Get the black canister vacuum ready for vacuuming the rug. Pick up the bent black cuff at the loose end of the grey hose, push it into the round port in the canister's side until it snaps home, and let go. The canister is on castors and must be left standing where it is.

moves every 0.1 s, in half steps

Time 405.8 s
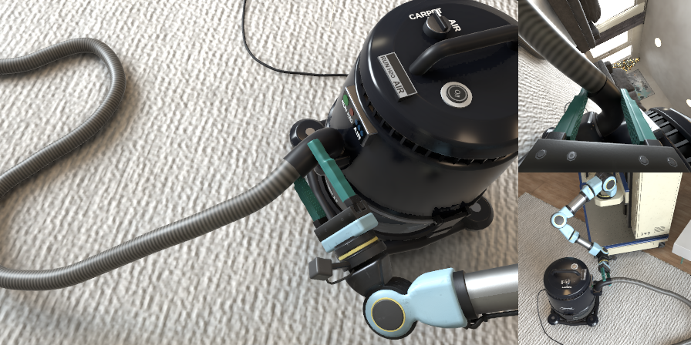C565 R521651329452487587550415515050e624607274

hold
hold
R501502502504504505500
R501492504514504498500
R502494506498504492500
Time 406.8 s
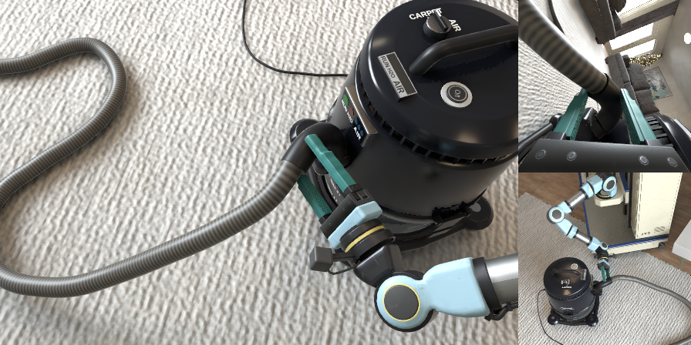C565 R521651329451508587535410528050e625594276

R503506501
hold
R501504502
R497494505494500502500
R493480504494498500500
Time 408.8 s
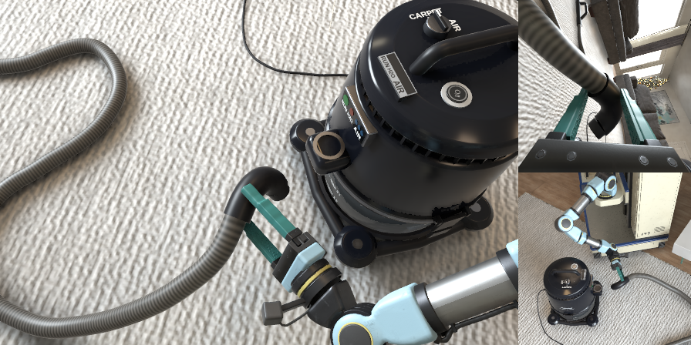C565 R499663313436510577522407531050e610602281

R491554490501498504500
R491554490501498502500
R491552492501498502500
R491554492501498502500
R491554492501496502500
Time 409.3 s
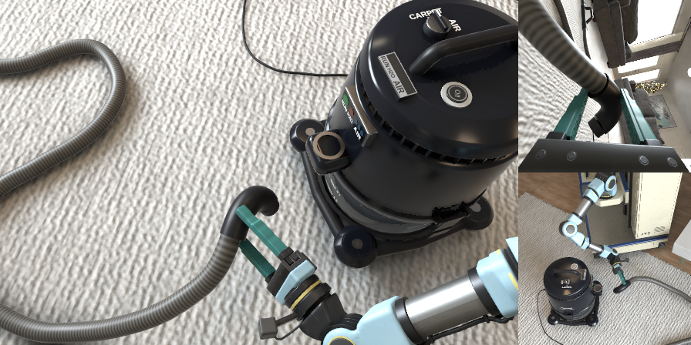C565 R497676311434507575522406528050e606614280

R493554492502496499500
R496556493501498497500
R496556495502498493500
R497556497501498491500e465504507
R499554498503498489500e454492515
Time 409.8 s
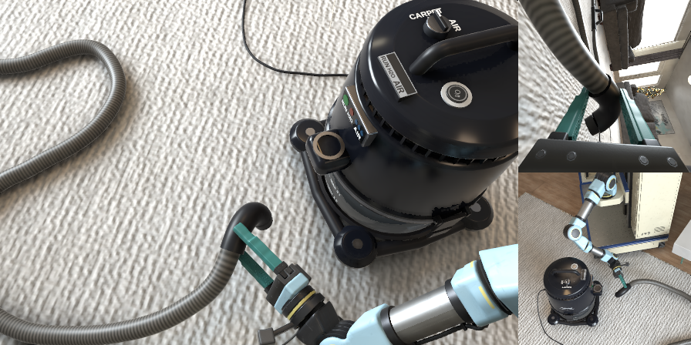C565 R496692309432508573516404525047e600622278

R501552497504498486490e463496510
R500546500501498485490e477498506
R499538503503498484490
R500536500503496482490
R500534500504498480490
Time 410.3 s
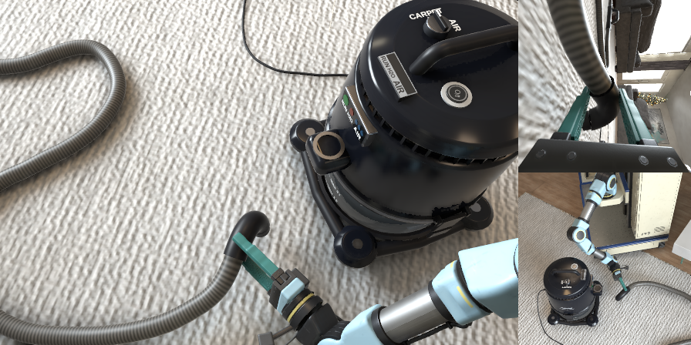C565 R497702309432514572501402520044e593623279

R500530500503498478490
R499530498503496478490
R502530499503496478490
R500528500503498478500
R500526500506498479500
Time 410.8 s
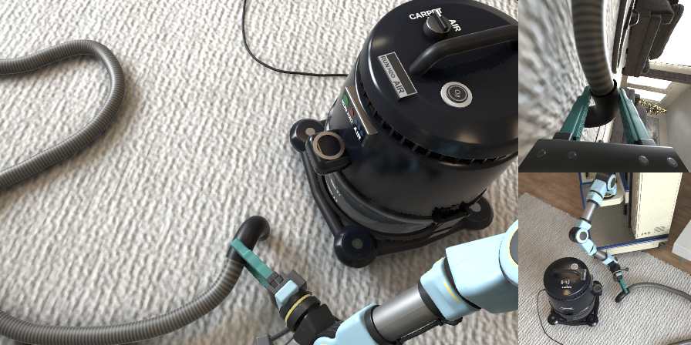C565 R497709309434524571482403516041e588622280

R501526502506496479500
R501524502504496480500
R501518502503498484460
R502512499
hold
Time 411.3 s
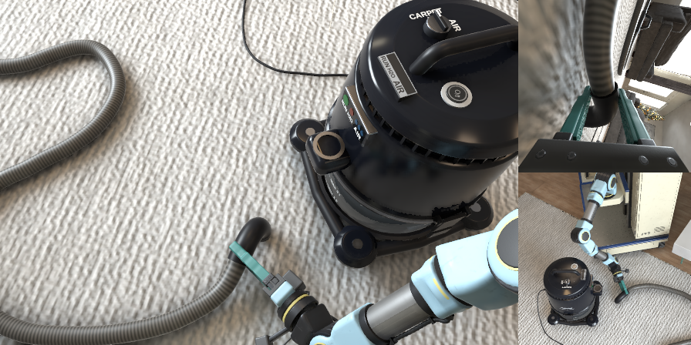C565 R497713309436529571471405512041e584621281

hold
hold
hold
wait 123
R501490502
R501476504500500500500
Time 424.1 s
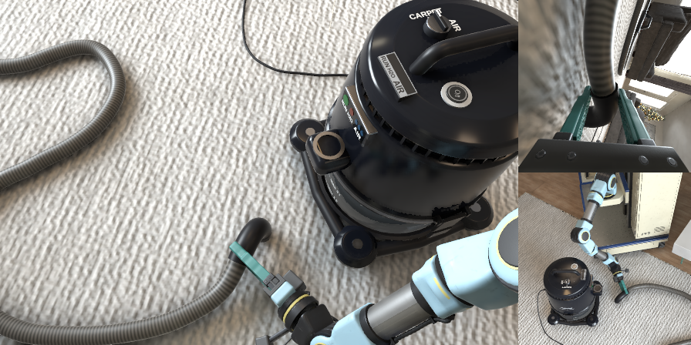C565 R498712309436529571471405513041e585620281

R502468506498500501500
R502464506498500501500
R502462506498502501500
R502460508
R503456510497502503500
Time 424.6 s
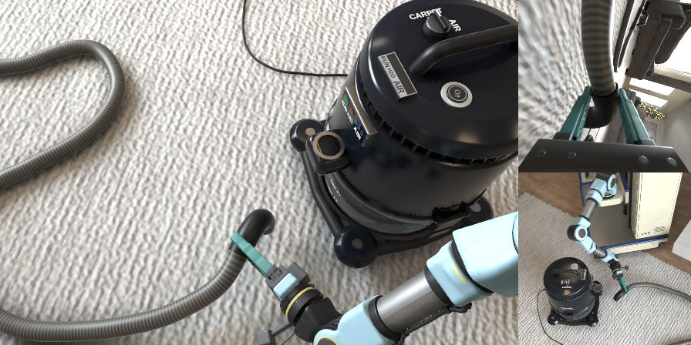C565 R498701310437530572471405514041e587611284

R504454511495504504500
R504454511
R506452511497504503500
R506452511496504506500
R504452511496504506500
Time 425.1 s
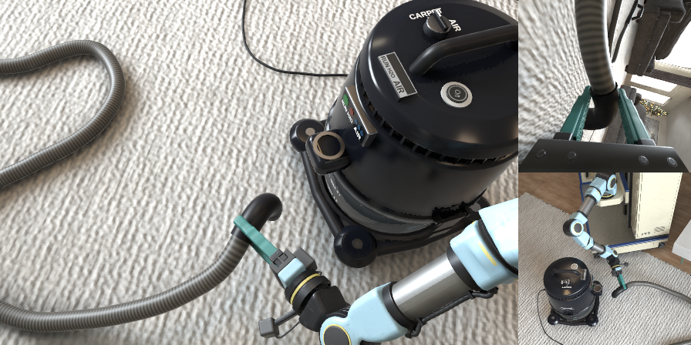C565 R500689312439531573472405517041e591599286

R504452513496504506500
R504452513496504506500
R504452511496504506500
R504452513496506506500
R506452513496506506500
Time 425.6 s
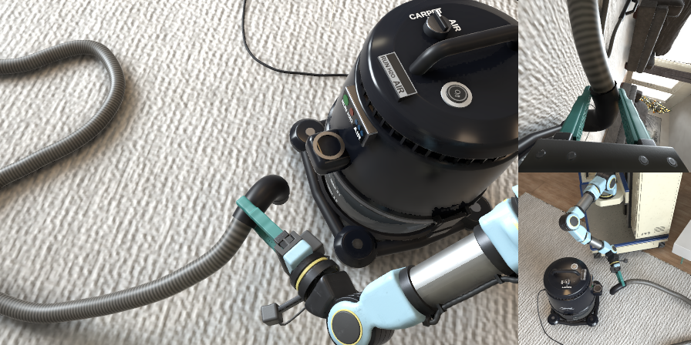C565 R501673316440532574474405520041e595586287

R506452513496506506500
R505452515496506508500
R505454515496506508500
R505452515496508506500
R507452515496508506500
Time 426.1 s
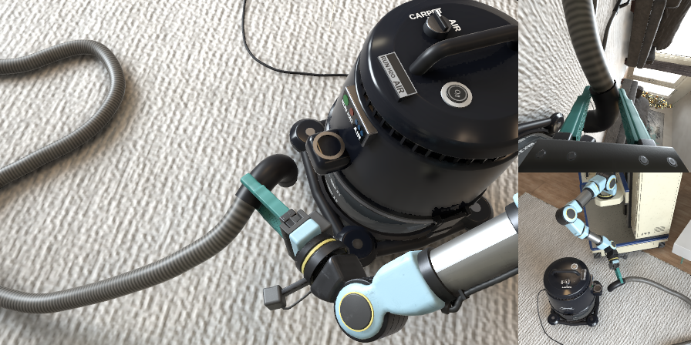C565 R502660319443533575477406523042e598574286

R507452515496506508500
R508454516496506508500
R510456518496508506500
R515464520497508505500
R522474522498506507500
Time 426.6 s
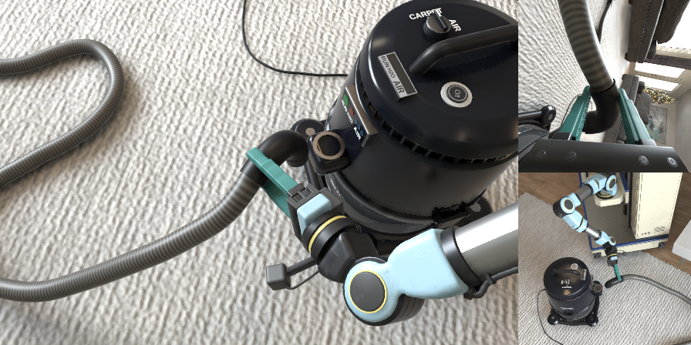C565 R504647322446534577478406526042e600562284

R526484521498506507500
R528492522
R531500524
R533502523497504505500
R533502523497506505500
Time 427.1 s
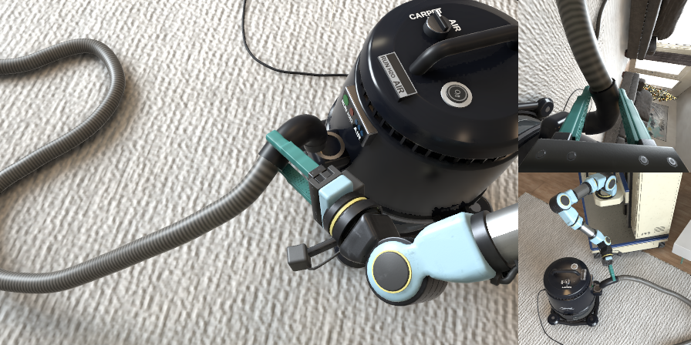C565 R511645327446534577480406527042e607558281

R525504519
R520504515
R514502510
hold
hold
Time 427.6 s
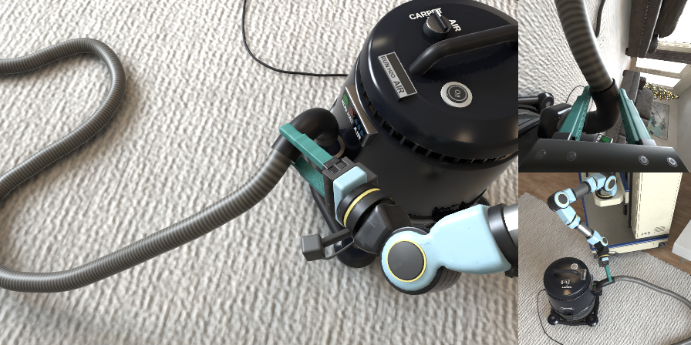C565 R515645330447534578480406528042e610558280

hold
R504506507497506509500
R509510508494506513500
R511510509494506513500
R511510509494506513500
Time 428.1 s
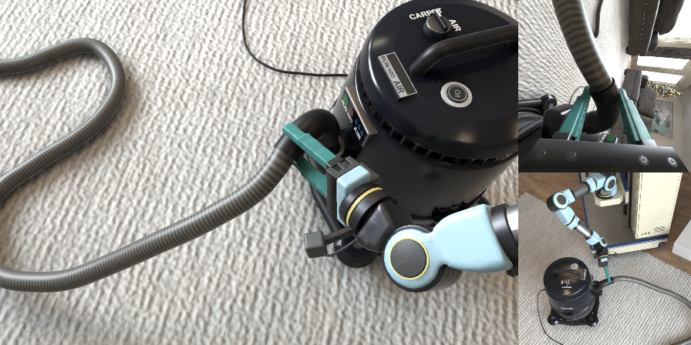C565 R516646331447534577485406531043e612560280

R511512509494506513500
R511514507496504512500
R508516504497504509500
R507516502
R509516501497504505500
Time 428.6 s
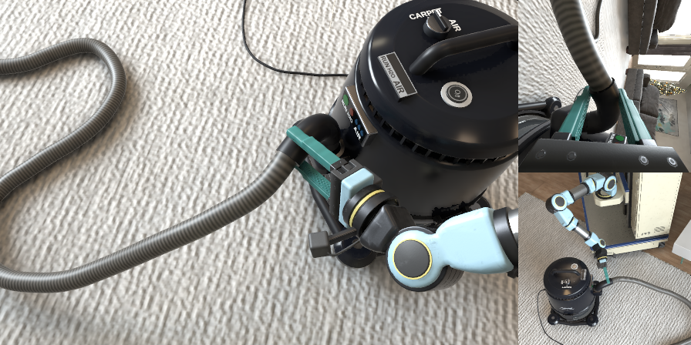C565 R518649331446534577489406533043e615564280

R509518501
R507516502
R505514503
R505512503498504507500
R503510503497506509500
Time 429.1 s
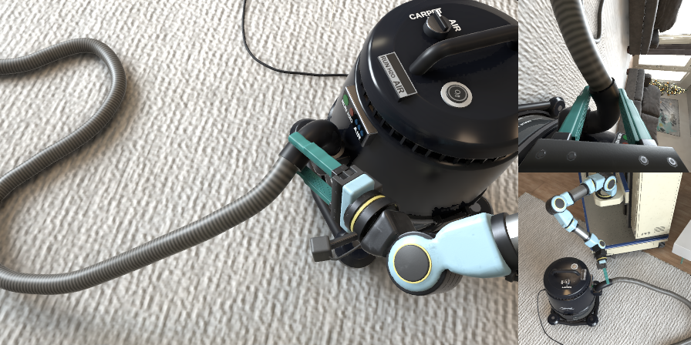C565 R519652331446534577490406534043e616567280

R504506505496506512500
R503504503494506513500
R503506503494508513500
R501506504494508513500
R503506501492506513500
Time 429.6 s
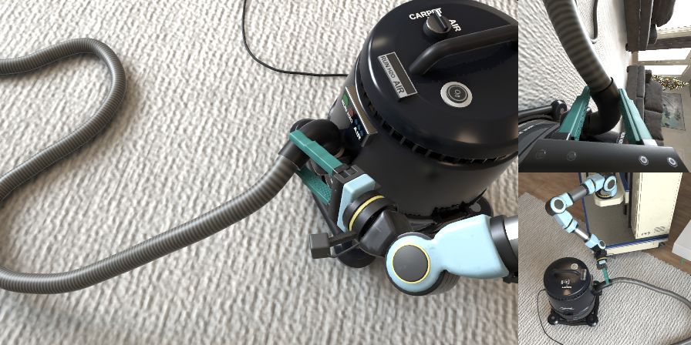C565 R518652331446533578497407537044e617570280

R503508501490506516500e511504496
R503508501490508516500e510506497
R504508501490508514500
R504508501490508514500
R503508501490508514500
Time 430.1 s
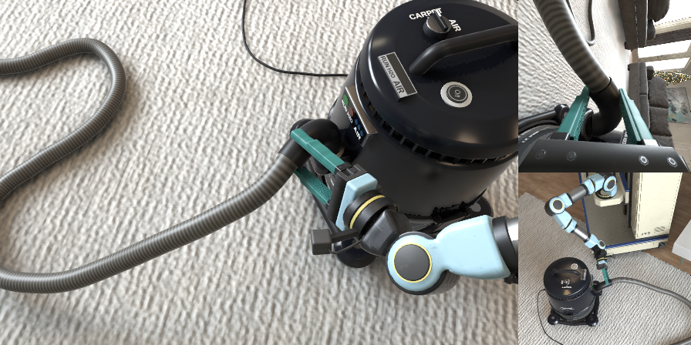C565 R518652331445532578505409541045e619572279

R503510501490508514500
R504512499490508514500
R504512499491506511500
hold
hold
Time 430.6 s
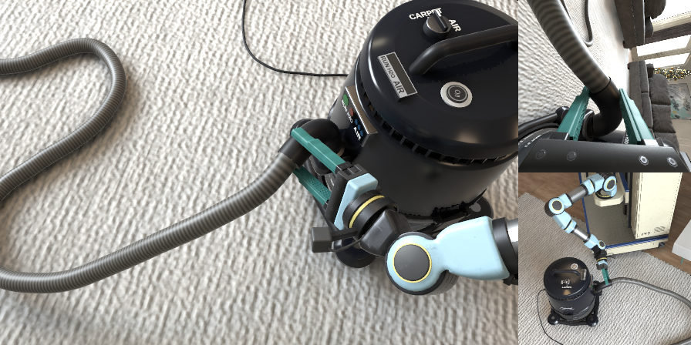C565 R518651332445531578510410542046e621574279

R504512499495504510500
R505512496496504514500
R505512496497506516500
R505512496497506516500
R503514497497504516500
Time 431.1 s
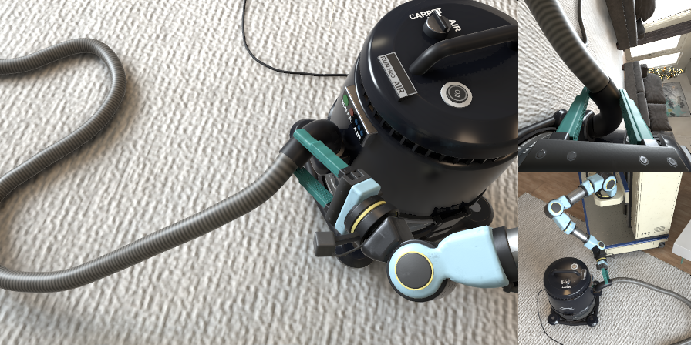C565 R519651331444524579516409539046e623579278

R503514497499504515500
R503514497499506515500
R503514497497504516500
R503514497497504516500
R504514494497504516500
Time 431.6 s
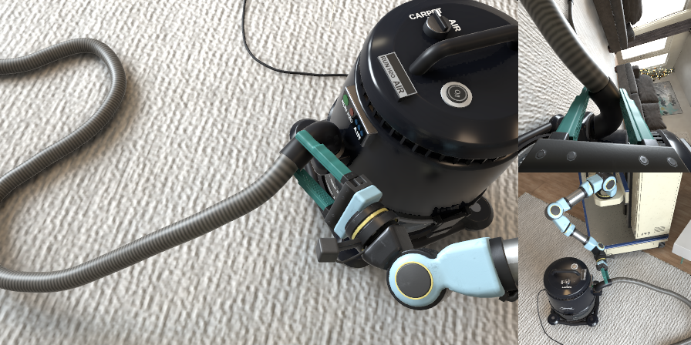C565 R519651331442515580523409533046e626587276

R503514495497504516500
R503514497497504516500
R503514497497504516500
R503514495497504516500
hold
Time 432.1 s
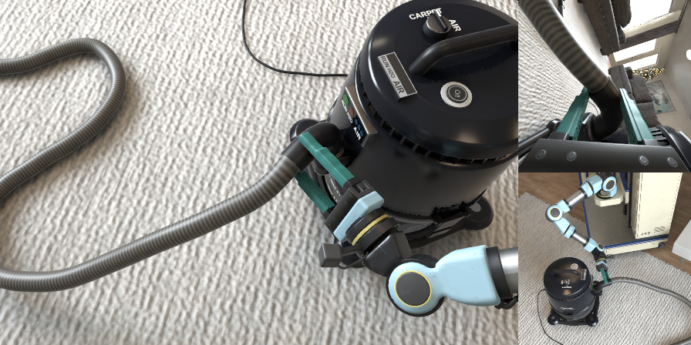C565 R520651330441507581529409529047e628593274

hold
hold
R501516497493502511500
R503516497496502512500
R503516495496504512500
R503516497496504512500
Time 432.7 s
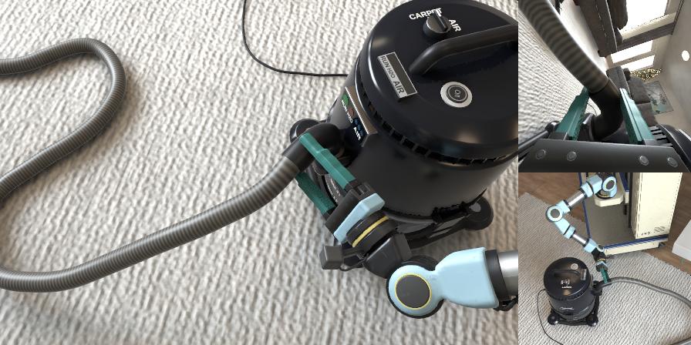C565 R520651330441505581531409528047e629596274

R503516497496504512500
R503516497496504512500
R503516497496504512500
R503516497496504514500
R503518497
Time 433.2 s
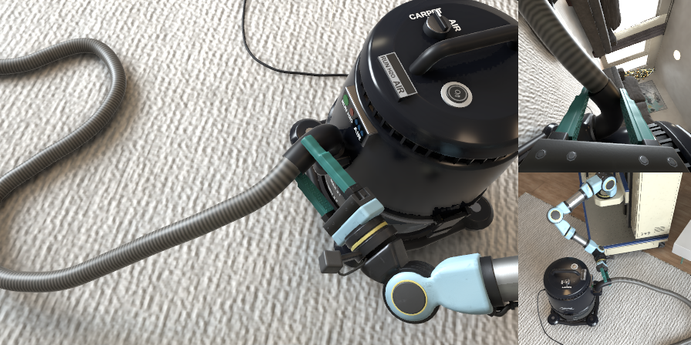C565 R520651330442498582535409523047e629600273

R501518497495500510500
R501520497495500510500
R501520497495500510500
R501522497493502511500
R502522499493502511500
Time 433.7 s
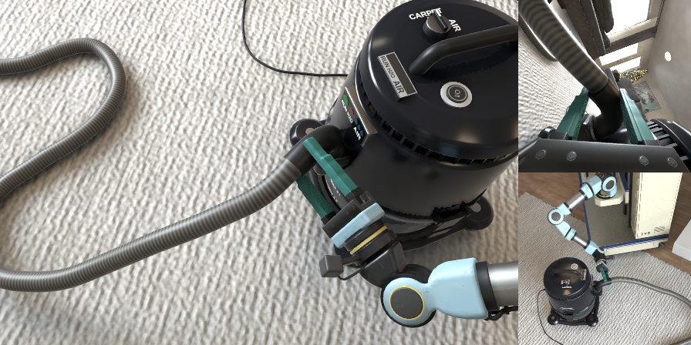C565 R521651329442492581539410519047e630604272

R500524500493500511500
R500524500493500511500
R501524497492500509500
R501526497492502509500
hold
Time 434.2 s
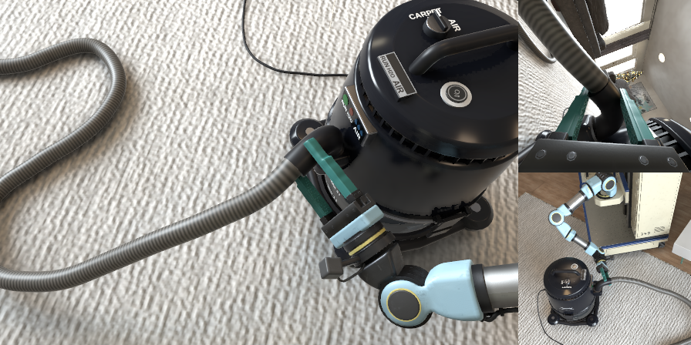C565 R521651329442487581542410516047e629607271

hold
R501522497
R501516497
R501512497
R502508499490500508500
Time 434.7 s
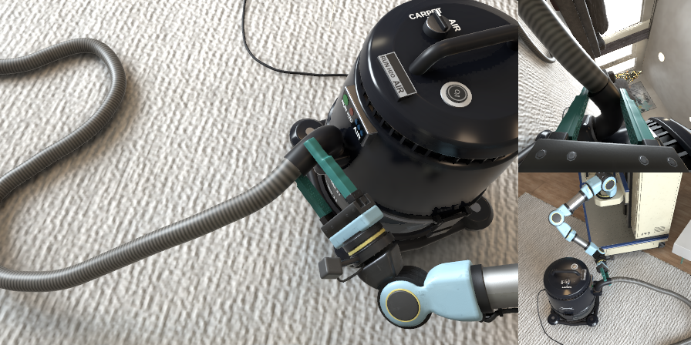C565 R521651329443488581542410516047e629607271

R502506499
R502504499
hold
R500504500
hold
hold
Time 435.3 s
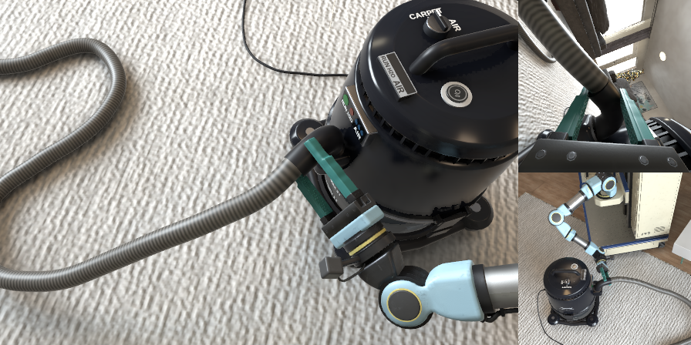C565 R521650329443489581541411517047e630606271

R500500500
R500498500
hold
hold
R500502500494500508516
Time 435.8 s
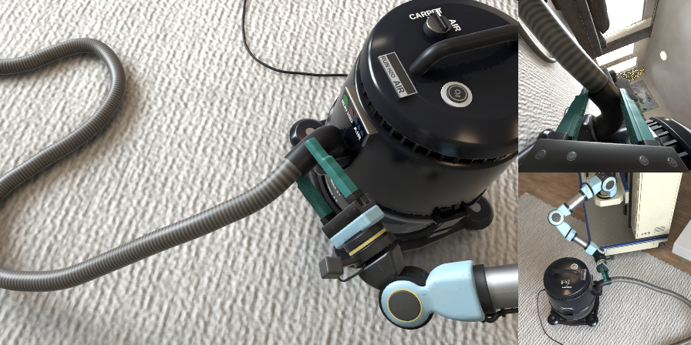C565 R521650329443489582542411518050e630606271

R500508500
R499510496
R502512493
R513512481
R524512469
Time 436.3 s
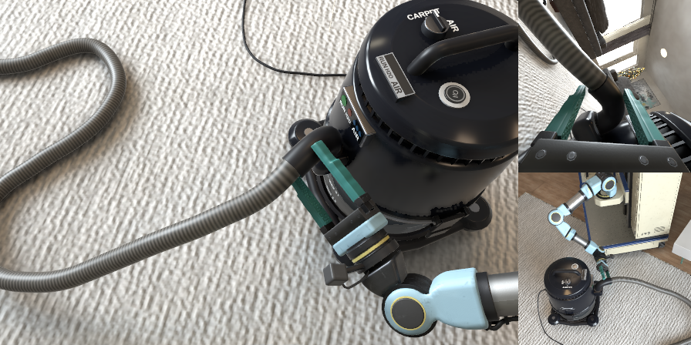C565 R523651326443489582544413520063e631607269

R529510461
R530506457
R531496454
R534484455
R534470455
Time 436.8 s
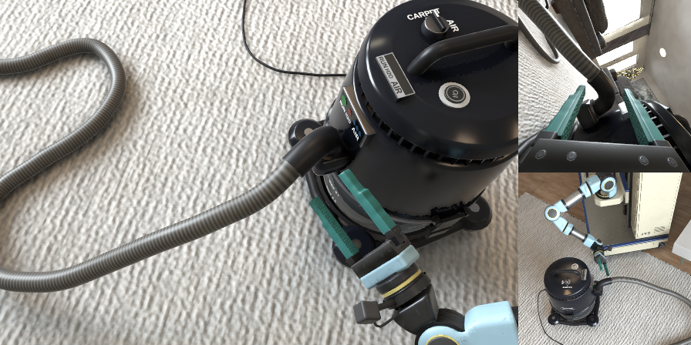C565 R532649314443490582544413520063e640605264

R532462458
R527466466
R518478479
R508490491
R501500497
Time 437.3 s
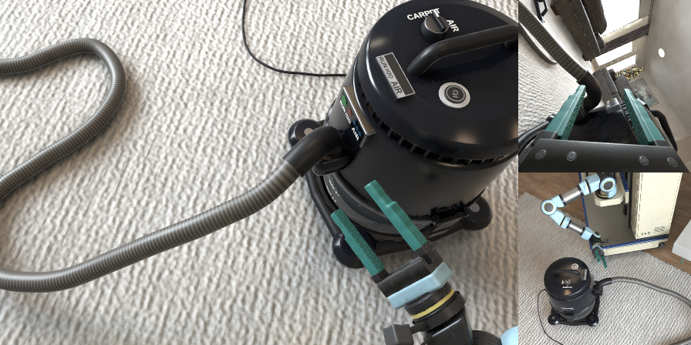C565 R537641307443490582544413520063e647598259

R500504500
hold
hold
hold
hold
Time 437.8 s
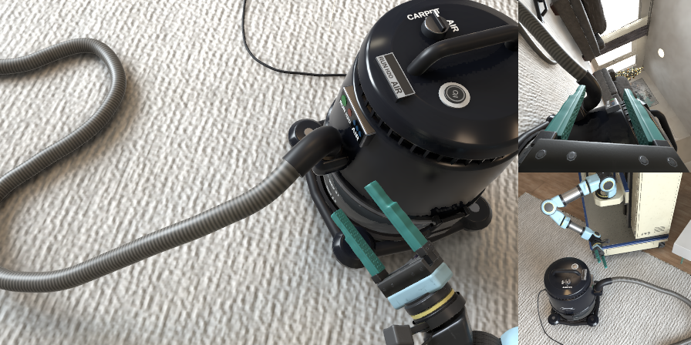C565 R537641307443489582544413520063e647599259

hold
hold
hold
hold
hold
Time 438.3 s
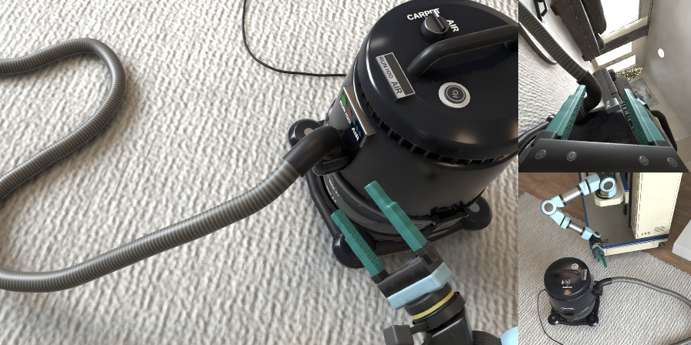C565 R537641307443489582544413520063e647599259

hold
hold
hold
hold
hold
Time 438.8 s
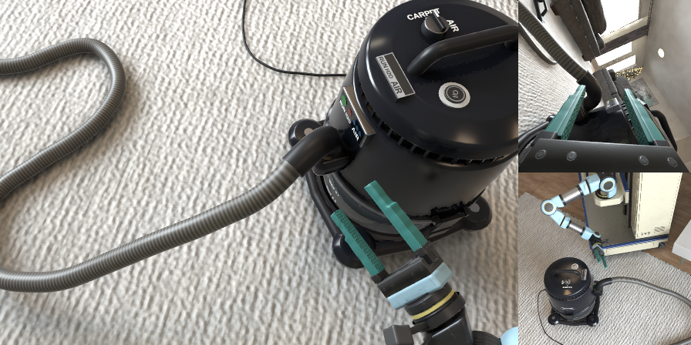C565 R537641307443489582544413520063e647599259

done
